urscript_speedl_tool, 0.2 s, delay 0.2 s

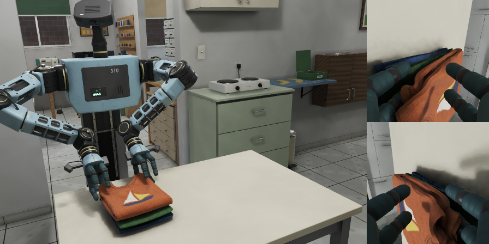R -282 474 885, 41 57 -71, -28 82 49, 40, tips 19 -28 131, 19 28 131, -19 32 130, -19 -28 131. L -138 477 970, 40 58 -71, 30 -81 -50, 40, tips 18 28 131, 19 -28 131, -19 -30 130, -19 29 131. Base. Camera 548, -1 27 96, 100 4 0

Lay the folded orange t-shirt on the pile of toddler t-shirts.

speedl(in_tool([-0.001, 0.028, -0.041, 0.00, 0.00, 0.00]), a=5) # right
rq_move(164) # right
set_thumb([0.000, 0.000, 0.000]) # right
set_index([0.000, 0.000, 0.000]) # right
set_middle([0.000, -0.012, 0.002]) # right
set_ring([0.000, 0.000, 0.000]) # right
speedl(in_tool([0.000, -0.025, -0.040, 0.00, 0.00, 0.00]), a=5) # left
rq_move(164) # left
set_thumb([0.000, 0.000, 0.000]) # left
set_index([0.000, 0.000, 0.000]) # left
set_middle([0.000, 0.006, 0.005]) # left
set_ring([0.000, 0.000, 0.000]) # left
set_base([0.000, 0.000, 0.00])
